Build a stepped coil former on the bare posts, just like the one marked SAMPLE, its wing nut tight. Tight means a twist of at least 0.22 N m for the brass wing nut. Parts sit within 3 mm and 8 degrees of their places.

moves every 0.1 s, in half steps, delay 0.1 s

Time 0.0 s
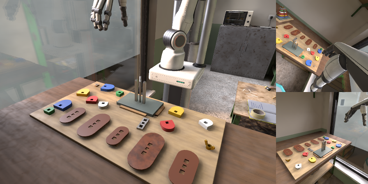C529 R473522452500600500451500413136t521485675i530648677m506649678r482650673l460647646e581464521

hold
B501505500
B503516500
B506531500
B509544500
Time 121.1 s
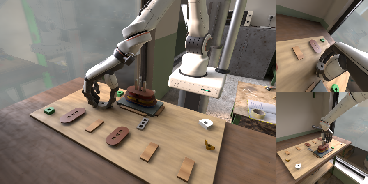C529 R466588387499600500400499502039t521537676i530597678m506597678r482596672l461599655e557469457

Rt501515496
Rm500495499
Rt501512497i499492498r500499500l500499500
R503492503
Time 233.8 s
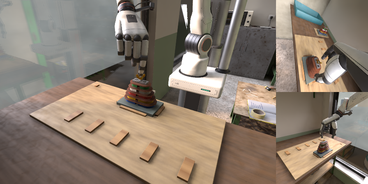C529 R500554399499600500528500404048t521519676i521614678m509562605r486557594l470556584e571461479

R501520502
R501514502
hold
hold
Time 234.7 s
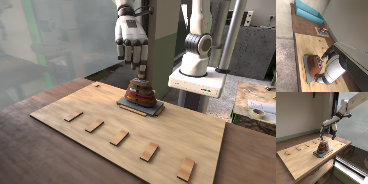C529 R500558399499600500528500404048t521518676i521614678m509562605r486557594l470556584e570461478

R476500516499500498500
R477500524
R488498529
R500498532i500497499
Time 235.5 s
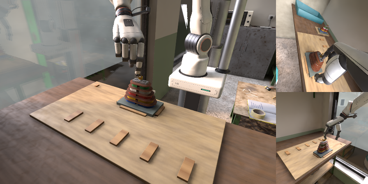C529 R498558408500600500528500404049t521519676i520616677m509562605r486557594l470556584e571461480

R533500491i502498500
R529500480
R518498474i501503501
R505498470i501504501
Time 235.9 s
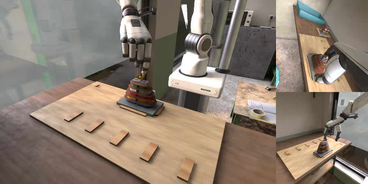C529 R504558406500600500528500404046t521519676i522609677m509562605r486557594l470556584e576460482

R494500468i500507501
R481500473i500508501
R472500483i499507500
R469500497i499506500
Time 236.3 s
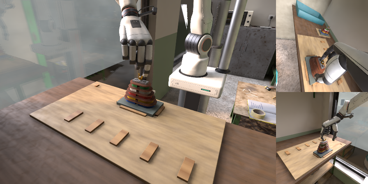C529 R503558400500600500529500404047t521519676i523612678m509562605r486557594l470556584e572461479

R469498508i498503500
R473498519
R483500528i498498500
R494500533i499496499
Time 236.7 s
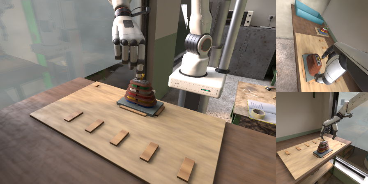C529 R496558402500600500529499404052t521518676i521621679m509562605r486557594l470556584e568462478

R507498534i500494499
R518498529i500492499
R527498519i501491500
R533500508i502493500
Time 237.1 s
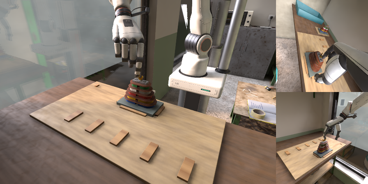C529 R497558407500600499529499404051t521518676i520618677m509562605r486557594l470556584e571461480

R535500497i502496501
R531500486
R523500476i502501501
R510500470i501503500
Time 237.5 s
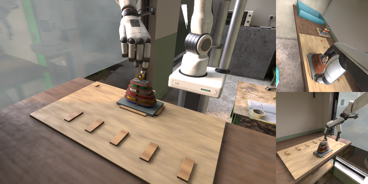C529 R504558406500600499528500404046t521518676i521608678m509562605r486557594l470556584e576460482

R498500468i501505500
R486498471i500508500
R477500479i499509500
R470500490i498507500
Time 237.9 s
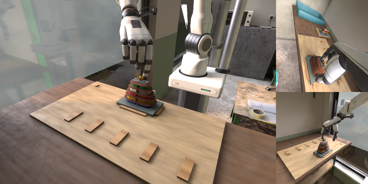C529 R504558401500600500529500404046t521519676i523610678m509562605r486557594l470556584e573461480

R467500502i498505500
R472498516
R478498526
R489500532i499497500
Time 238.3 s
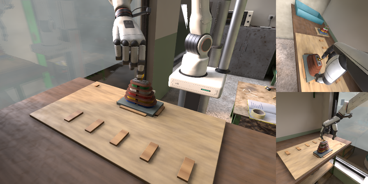C529 R497558400501600500529500404051t521519676i522620678m509562605r486557594l470556584e568462478

R501500534i499495500
R514498529i500493500
R524498523i501492500
R531500513i502492500
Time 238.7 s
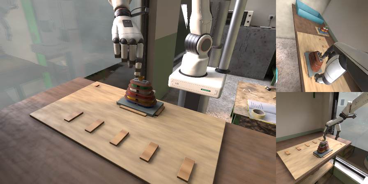C529 R497558407500600499529499404051t521518676i519619678m509562605r486557594l470556584e572461480

R534500504i502494500
R532500489
R529500480
R516498470i501502501
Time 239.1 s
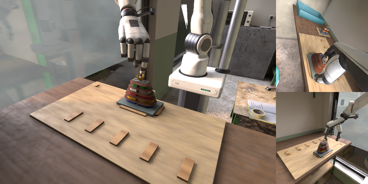C529 R503558408500600499528499404046t521518676i521609678m509562605r486557594l470556584e575460482

R505500468i501504501
R490500470i500507501
R480500476i500508500
R473498485i499508500
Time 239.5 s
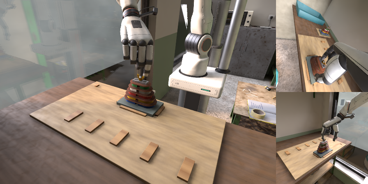C529 R503558401500600500529500404046t521519676i523610678m509562605r486557594l470556584e572461479

R469498497i499507500
R468498513i498504500
R474500521
R485500527i498498499
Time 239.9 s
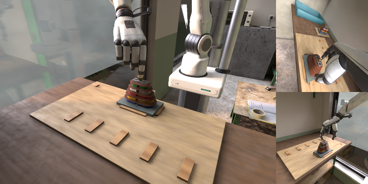C529 R498558400501600500529500404051t521519676i522619678m509562605r486557594l470556584e568462478

R495500532i499496499
R509500533i500494500
R520498529i501492500
R529498519i501491500
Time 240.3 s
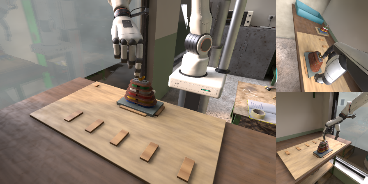C529 R496558406500600499529499404052t521518676i520621677m509562605r486557594l470556584e569461479

R533500508i502491500
R535500495
R531500486
R521500487i502500501
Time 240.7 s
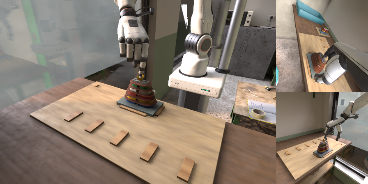C529 R502558408500600499528499404047t521518676i520611677m509562605r486557594l470556584e575460482

Ri501503501
Ri501505501
Ri500506500
Ri500506500
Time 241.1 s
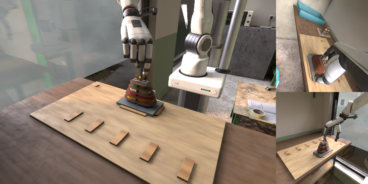C529 R504558406500600500529500404046t521519676i522609678m509562605r486557594l470556584e576460482

Ri500507500
hold
R503500497500500500500i499507500
R503500492i499507500
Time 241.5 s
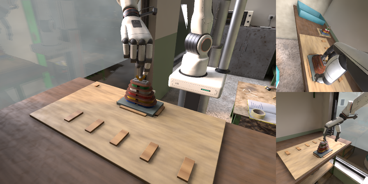C529 R504558406500600500529500404047t521519676i522612678m509562605r486557594l470556584e576460482

R504502490
R504502488i500506500
R502500488i500505500
R497498488
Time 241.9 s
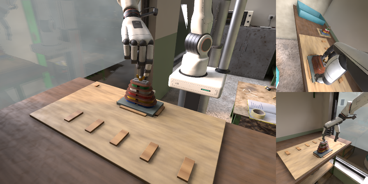C529 R505559404500600500529500404049t521519676i522616678m509562605r486557594l470556584e575460481

R497500488
R498500490
R496500491i499502500
R494498491500502500500i499501500
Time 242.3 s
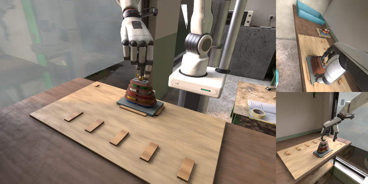C529 R505559402500600500529500404050t521518676i522617678m509562605r486557594l470556584e574460480

R493498492i498500499
R491500493
R490500496i499499500
R490500496i499498500
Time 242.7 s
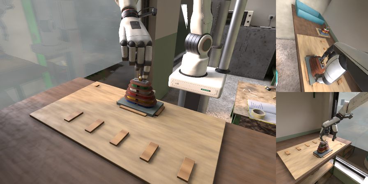C529 R503559400500600500528500404050t521518676i521617678m509562605r486557594l470556584e572461479

R488498498
R489498500i500498500
R487500501
R488500503
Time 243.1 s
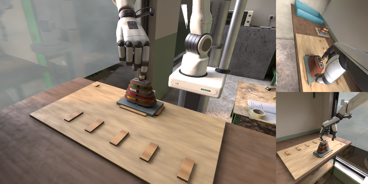C529 R501559399501600500528500404049t521518676i521615678m509562605r486557594l470556584e570461478

R489500504
R490498506
R490498506
R490498508i499498500
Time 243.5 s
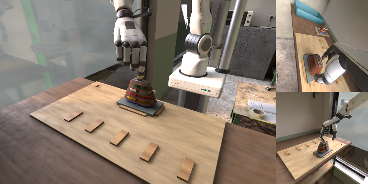C529 R499559400501600500528500404049t521518676i521616678m509562605r486557594l470556584e569461478

R491500510i499497500
R492500512i500496500
R494500513
R497500514i500495500
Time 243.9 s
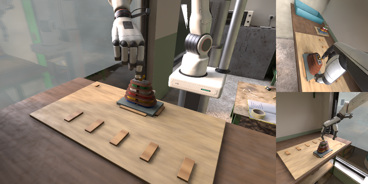C529 R497559401500600500528500404050t521518676i521617678m509562605r486557594l470556584e568462478

R500500515i500494500
R500500515
R500500515i501493500
R502500516i501492500
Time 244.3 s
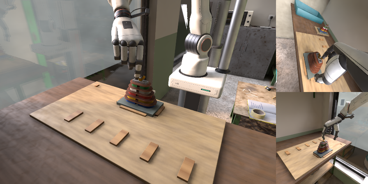C529 R496559403500600500528500404050t521518676i520618678m509562605r486557594l470556584e568461478

R506498515i501491500
R499498498i502489500
hold
Ri502490499
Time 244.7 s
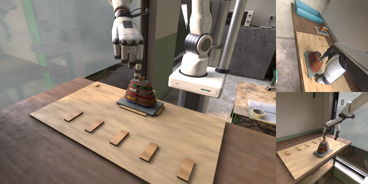C529 R496559404500600500528500404050t521518676i520616678m509562605r486557594l470556584e569461479

hold
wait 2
R501496504t501503499i501498500
R501490504t501508491i500499500
R502480506t501512482i500499500
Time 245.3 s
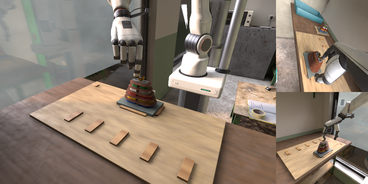C529 R496559404500600500528500404046t521520676i521613678m509562605r486557594l470556584e568461478

R503474503t500507484i500499500
R504480500500506500500t500502492
R505488496500516500500t501505494
R507494491500532500500t502511496
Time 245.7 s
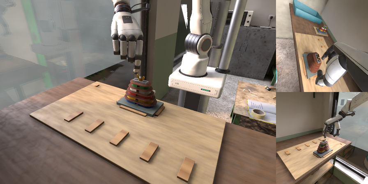C529 R496555404500600500524500403036t522530659i521613678m509562605r486557594l470556584e570461479

R509496486501548502500t501505496i500503500
R513498484501556502500t501503498i501499500m500500498r500500498l500500498
R515498483498560501500t500496500i500495491m500500501r499500500l500500501
R513498484497556503500t500502500i501488481l500500501
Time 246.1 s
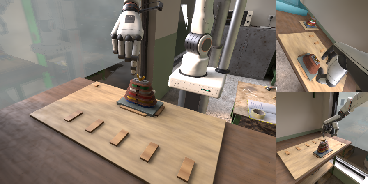C529 R498554401501600501488501401029t524538654i522613678m509562604r486557593l470556584e579460483

R511498485499552503500t500504500i501490480r500500501
R511498485501546502500i502491488
R510498487499542503500i502490496
R511498489499538503500i501494499
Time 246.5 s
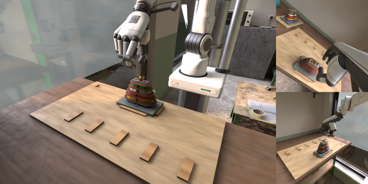C529 R500554398501600501451501413018t524541654i524598657m509562606r486557594l470556585e588460489

R509498490501536502500i501495500
R508504488501534502500t500499500i500500499m500500499l501500500
R508510488501534502500t500501499i500498499m500500497r500501498l501500498
R506514489501534502500t500502500i500498500m499500500r499500500l501500500
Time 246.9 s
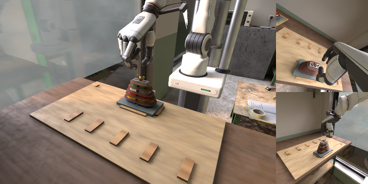C529 R502555395501600500427501432015t524541654i525593655m509562605r486557594l470556585e590460492

R505518491501528502500t501500500i500499500m499500500r500500499l500500499
R504522494501518502500t500500501i500500501m500500502r500500501l500500501
R503522497500510500500i500499500m500500501
R502522499t500503499i500497499m500500498r500501498l500500498
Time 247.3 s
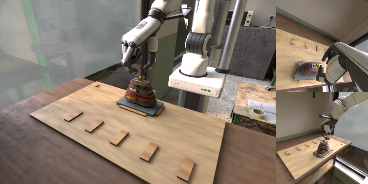C529 R503559393500600500417500444014t524542654i525592656m509562605r486557593l470556584e589460491

R501524502t500501500i500499500m500501500r499500500l501500500
R501524502t500503499i500498499m500500499r500500499l500500499
R501518502t500500501i500500501m500500502r500500501l500500501
R500508500t500502499i500497499m500500499r500500499l500500499
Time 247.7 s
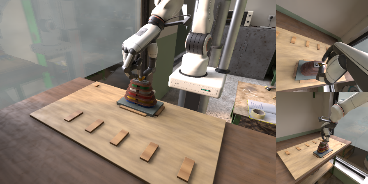C529 R503564393501600500417501444011t524544654i525590656m509562604r486557593l470556584e587460490

Rt500499501i500500501m500500501r500500501l501500501
R501500502
hold
Rt500499500
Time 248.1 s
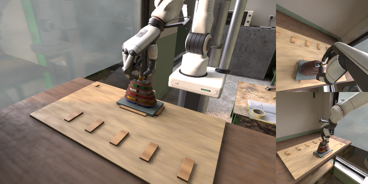C529 R503565393500600500417500444011t524543655i525590657m509562605r486557594l470556584e587460489

R498500501t500503500i500497500
R497500499501500502500t500505500i500495500
R497500497i500495500
Rt500503500i501494500
Rt500502500i501494500
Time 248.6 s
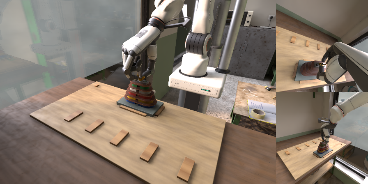C529 R503565393500600500417500444006t524547655i525587657m509562605r486557594l470556585e587460489

R500498500498510501500t500502500i501494500
R501498502500520500500t500503500i500494500
R501500502500534500500t500499500i500494500
R501502502500546500500t500501499i500497498
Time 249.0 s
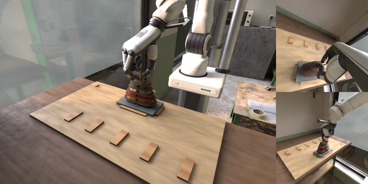C529 R503565393500600500413500451001t524549655i526581658m509562605r486557594l470556585e586460489

R501502504502556499500t501503498i501496497m500500498r500500497l500500498
R503502503502562499500m500500496r500500496l500500497
R503502501503564501500m500500496r500500496l500500496
R503502501503562501500m500500496r500501497l500501497
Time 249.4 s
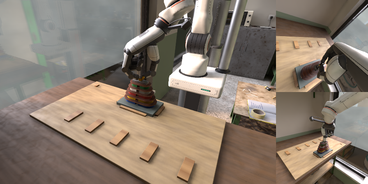C529 R503565393500600499401500489001t523549655i526580657m509562603r486557591l470556583e583460484

R503502501502558499500t502505498m500500496r500501497l500501497
R503502501502556499500i501495498r500501497
R503502501504552499500t503507497m500501497r500501497l501501498
R503502501503546497500
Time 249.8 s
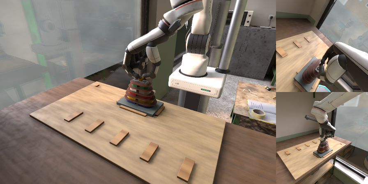C529 R503565393499600500408499539001t522548655i526580657m509562598r486558587l469557579e577461470

R503504501501542497500t504508497i501494497m500501497r499501497l500501498
R503504501501540497500
R503504501501540497500t504509496i501492496m500500497r499501497l500500498
R502504499502540499500
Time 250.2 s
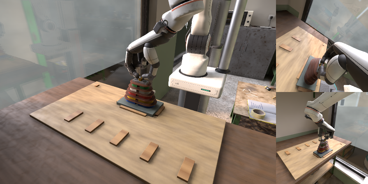C529 R503565393499600500422499563002t522549655i527580657m509563595r486559584l469558577e574463463

R502504499502540499500t504510495i501491496m500500497r500501497l501501498
R503502501499540498500
R503502501499540498500t505512495i501490495m500501498r500501498l500501498
R502502499501540497500
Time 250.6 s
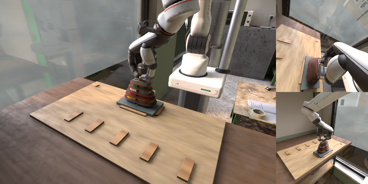C529 R503565393499600500444499583002t522549655i526580657m509563592r486560582l469559574e569466456

R502502499501538497500m500501498r500501498l500500498
R503504501499538498500
R503504501499540498500
R503504501499540498500
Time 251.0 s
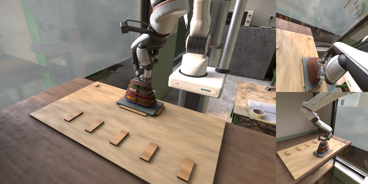C529 R503565393499600501470499595002t521549655i526580657m509564590r486561580l469559572e565470449

R503504501499540498500
R504504499499542498500t508512494
R504502499499542498500
R504504499499538498500
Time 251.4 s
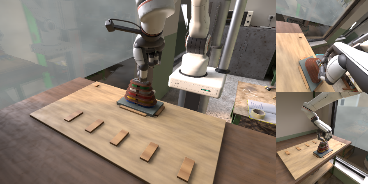C529 R504565393499600500503500600002t520549655i526581657m509564589r486561580l469559572e558475444

R504502500499524498500
hold
Rt506510496
R504502499t505507497i501493497m500499501r500500501l501500501
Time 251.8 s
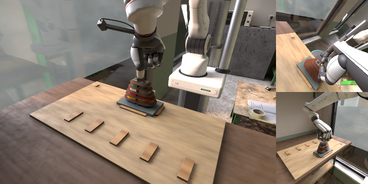C529 R504565393500600500516500599003t519548655i526580657m509564589r486561580l469559572e557476443

R501498502500500500500t505505498i501495498m500499504r500499503l501499503
Rm500499506r500498505l501498504
Rm500499506r500498505l501498504
hold
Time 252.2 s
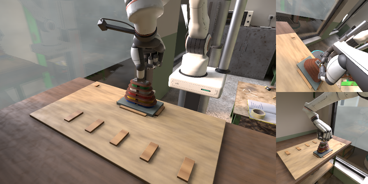C529 R504565393499600501516499599002t520548655i526580657m509563594r486559584l469557576e557476443

Rm500500503r500500502l501500502
Rt505503499i500498499m500500503r500500502l501500502
Rt505497500i499506499m500500503r500498504l500500504
Rt504492502i498512500m500500503r500497505l500500504
Rt504491502i498513500m500500503r500498505l500500504
